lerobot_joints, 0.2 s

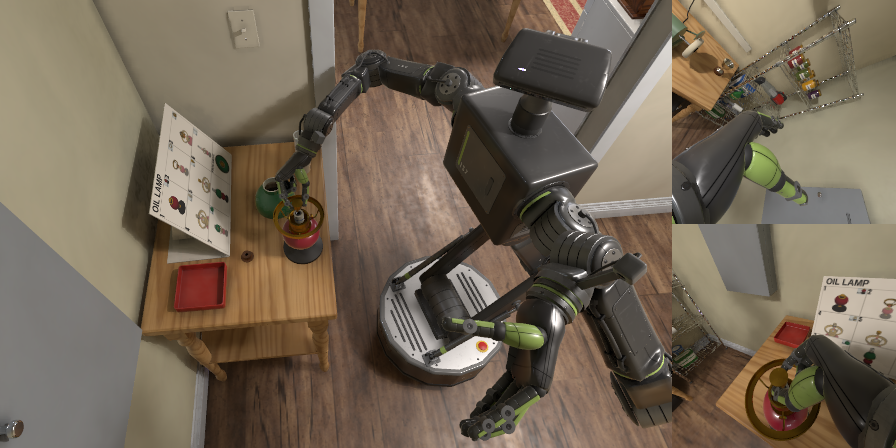R joints 46 64 -51 114 66 -44 65, 500 -183 226, 4 65 -76, 100 -8 -2, 11, tips 15 27 124, 16 62 125, 7 45 62, -11 43 56, -22 42 51. L joints 109 78 -52 118 -129 96 -26, 439 442 679, 99 -13 3, -13 -92 38, 96, tips 15 12 123, 21 -106 124, 4 -106 125, -13 -107 122, -28 -104 102. Torso joints 446. Base. Camera 611 519 1195, -17 -52 -84, -95 33 -2
{"right_j1.pos": 45.6, "right_j2.pos": 63.9, "right_j3.pos": -50.8, "right_j4.pos": 113.9, "right_j5.pos": 65.8, "right_j6.pos": -43.8, "right_j7.pos": 64.7, "right_grip.pos": 11, "right_thumb_x.pos": 14.8, "right_thumb_y.pos": 27.4, "right_thumb_z.pos": 124.1, "right_index_x.pos": 15.5, "right_index_y.pos": 61.7, "right_index_z.pos": 125.2, "right_middle_x.pos": 6.9, "right_middle_y.pos": 44.8, "right_middle_z.pos": 62.4, "right_ring_x.pos": -10.5, "right_ring_y.pos": 42.9, "right_ring_z.pos": 55.7, "right_little_x.pos": -22.1, "right_little_y.pos": 41.5, "right_little_z.pos": 50.5, "left_j1.pos": 109.2, "left_j2.pos": 77.6, "left_j3.pos": -51.7, "left_j4.pos": 117.6, "left_j5.pos": -129.0, "left_j6.pos": 95.5, "left_j7.pos": -25.9, "left_grip.pos": 100, "left_thumb_x.pos": 15.0, "left_thumb_y.pos": 12.0, "left_thumb_z.pos": 123.1, "left_index_x.pos": 21.1, "left_index_y.pos": -105.7, "left_index_z.pos": 124.2, "left_middle_x.pos": 3.9, "left_middle_y.pos": -106.2, "left_middle_z.pos": 125.3, "left_ring_x.pos": -12.6, "left_ring_y.pos": -106.9, "left_ring_z.pos": 121.5, "left_little_x.pos": -28.1, "left_little_y.pos": -104.4, "left_little_z.pos": 102.2, "t1.pos": 446.0, "forward.pos": 0.0, "left.pos": 0.0, "turn_left.pos": 0.0}

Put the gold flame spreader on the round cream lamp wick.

{"right_j1.pos": 44.6, "right_j2.pos": 63.7, "right_j3.pos": -51.1, "right_j4.pos": 113.5, "right_j5.pos": 64.9, "right_j6.pos": -42.8, "right_j7.pos": 64.5, "right_grip.pos": 0, "right_thumb_x.pos": 16.8, "right_thumb_y.pos": 38.4, "right_thumb_z.pos": 121.1, "right_index_x.pos": 17.5, "right_index_y.pos": 50.7, "right_index_z.pos": 122.2, "right_middle_x.pos": 6.9, "right_middle_y.pos": 44.8, "right_middle_z.pos": 62.3, "right_ring_x.pos": -10.7, "right_ring_y.pos": 43.1, "right_ring_z.pos": 55.6, "right_little_x.pos": -21.6, "right_little_y.pos": 41.5, "right_little_z.pos": 50.4, "left_j1.pos": 109.2, "left_j2.pos": 77.6, "left_j3.pos": -51.7, "left_j4.pos": 117.7, "left_j5.pos": -129.0, "left_j6.pos": 95.6, "left_j7.pos": -25.9, "left_grip.pos": 100, "left_thumb_x.pos": 15.0, "left_thumb_y.pos": 11.9, "left_thumb_z.pos": 123.1, "left_index_x.pos": 21.1, "left_index_y.pos": -105.6, "left_index_z.pos": 124.2, "left_middle_x.pos": 3.9, "left_middle_y.pos": -106.2, "left_middle_z.pos": 125.3, "left_ring_x.pos": -12.6, "left_ring_y.pos": -106.9, "left_ring_z.pos": 121.5, "left_little_x.pos": -28.2, "left_little_y.pos": -104.4, "left_little_z.pos": 102.2, "t1.pos": 446.0, "forward.pos": -0.2, "left.pos": -0.1, "turn_left.pos": 0.0}
